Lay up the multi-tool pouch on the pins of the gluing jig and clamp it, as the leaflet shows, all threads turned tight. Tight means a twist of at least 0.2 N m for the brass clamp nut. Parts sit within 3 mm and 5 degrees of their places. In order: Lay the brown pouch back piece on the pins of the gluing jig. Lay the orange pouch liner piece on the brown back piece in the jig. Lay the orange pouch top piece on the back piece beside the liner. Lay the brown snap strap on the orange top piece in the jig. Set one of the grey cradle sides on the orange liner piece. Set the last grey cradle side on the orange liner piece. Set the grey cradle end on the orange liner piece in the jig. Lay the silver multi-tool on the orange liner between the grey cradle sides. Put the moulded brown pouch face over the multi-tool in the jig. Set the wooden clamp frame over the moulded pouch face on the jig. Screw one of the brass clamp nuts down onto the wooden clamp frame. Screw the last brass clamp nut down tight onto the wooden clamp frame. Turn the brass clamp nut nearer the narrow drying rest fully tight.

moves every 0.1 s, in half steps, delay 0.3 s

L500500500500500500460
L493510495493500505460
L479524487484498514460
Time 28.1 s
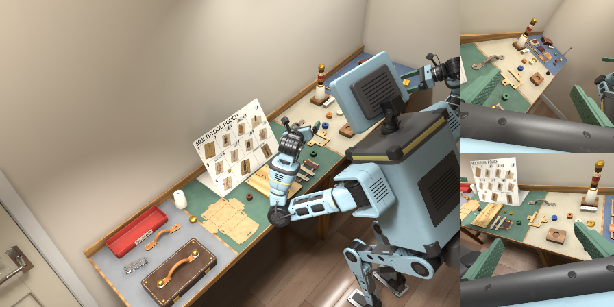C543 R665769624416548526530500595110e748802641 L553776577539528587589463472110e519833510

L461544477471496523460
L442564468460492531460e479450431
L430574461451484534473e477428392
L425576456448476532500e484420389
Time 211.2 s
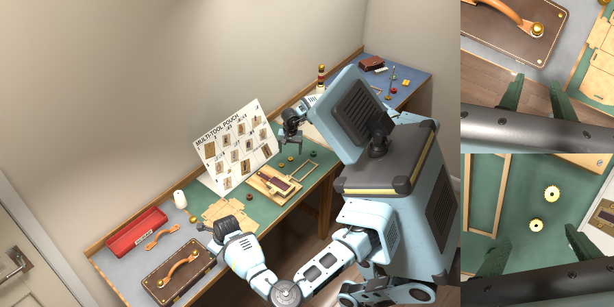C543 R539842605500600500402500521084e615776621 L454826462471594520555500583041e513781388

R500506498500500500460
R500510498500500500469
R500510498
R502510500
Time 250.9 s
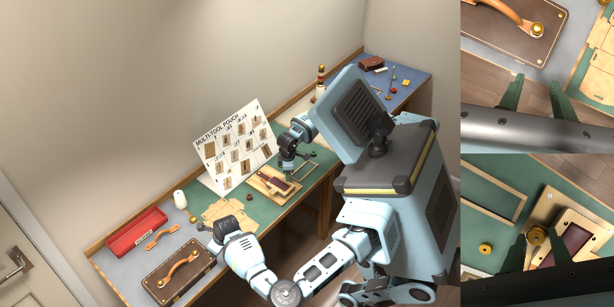C543 R533843565501600500496500400035e596778609 L454826462471594520555500583041e513781388

R500500498500610500500
R501500496500612500494
R499500496500612500500
R499500496500610502500
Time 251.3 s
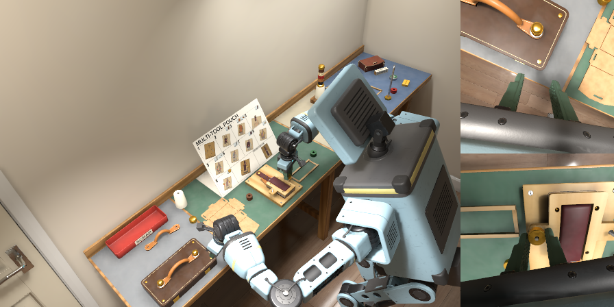C543 R533843566501600500429501429025e596778610 L454826462471594520555500583041e513781388

R499500496500610502500e500500500
R497500496500610502500
R497500496500612502500
R495500495500612502500
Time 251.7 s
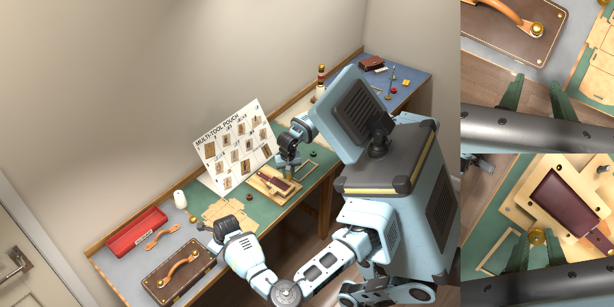C543 R534843566501600500400501494025e597779610 L454826462471594520555500583041e513781388

R494500497500610502500
R496500498502610500500e498500498
R496500498502612502500
R496500498502612502500
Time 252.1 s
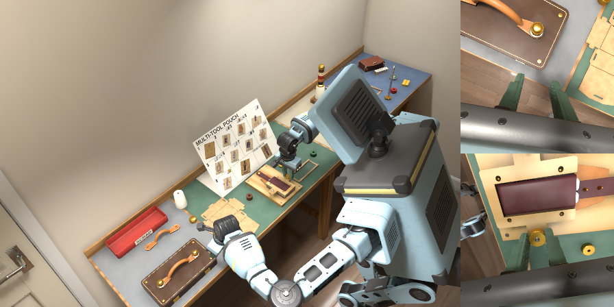C543 R534843565501600500436501577025e597780610 L454826462471594520555500583041e513781388

R496500498500610502500
R496500498500610502500e500500500
R496500498502610502500
R496500498502612502500
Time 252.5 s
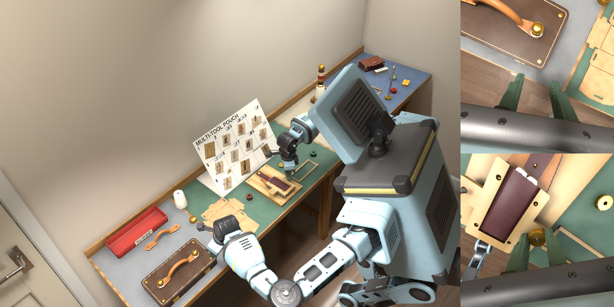C543 R533843565502600500503500600025e597780609 L454826462471594520555500583041e513781388

R496500498502612502500
R496500498500610500500
R496500498500610500500
R496500498502610502500e498500500
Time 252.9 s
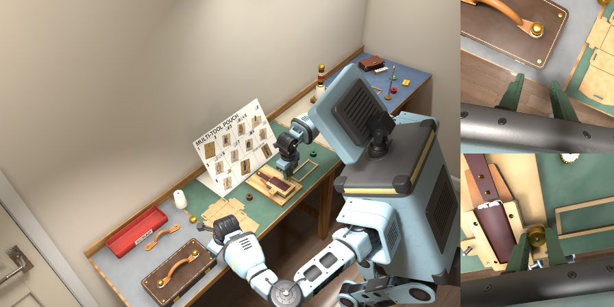C543 R533843565501600500582499557025e597781610 L454826462471594520555500583041e513781388

R496500498502612502500
R496502498500612502500
R496502498500602502500
R496502498500564502500
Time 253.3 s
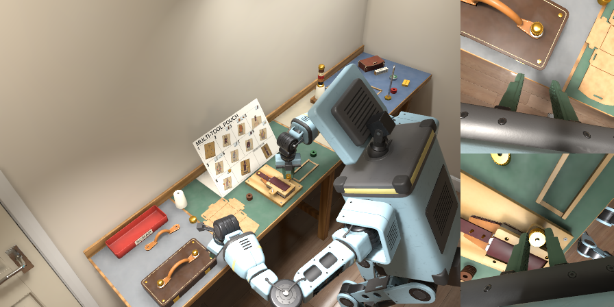C543 R534843565501600500598499478025e597782610 L454827462471594519555500583041e513781388

R496500498500524502500
hold
hold
R500500500500500500500
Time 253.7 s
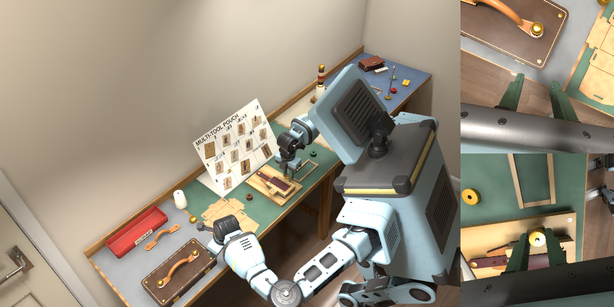C543 R534843565501600500575499434025e597783610 L454826462471594520555500583041e513781388

hold
hold
hold
R500500500500500500510
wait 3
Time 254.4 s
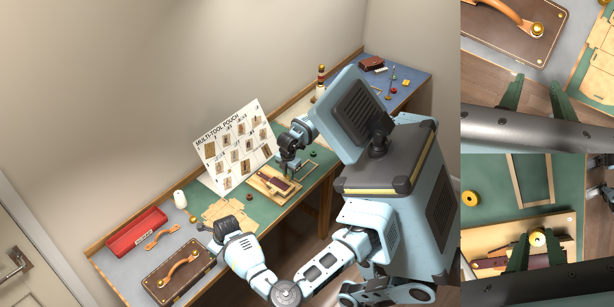C543 R534843565501600500575499434031e597783610 L454826462471594520555500583041e513781388

hold
R498484500500496500500
R496464499500492502500
R495458511500464502500
R494464530500430500500
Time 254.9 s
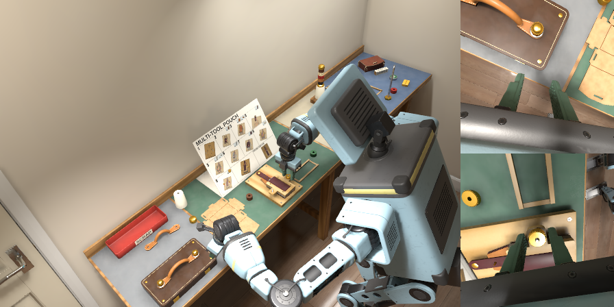C543 R534843565502600500575499434035e597783610 L454826462471594520555500583041e513781388

R493476539498410500500
R493484539498402500500
R495492540500400500500
R495496540502398500500
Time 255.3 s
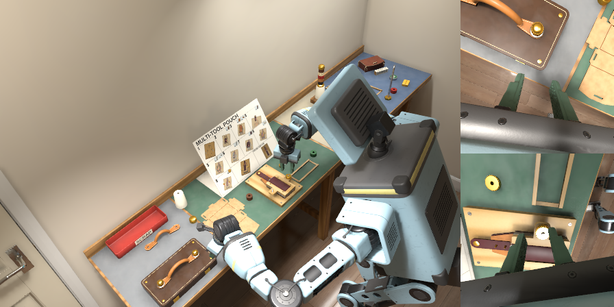C543 R532835569501600500594499466035e598779611 L454826462471594520555500583041e513781388

R493498541502398500500
R493500541500398500500e511492507
R493502541500400500500e511492507
R493504539500400500500e507498505
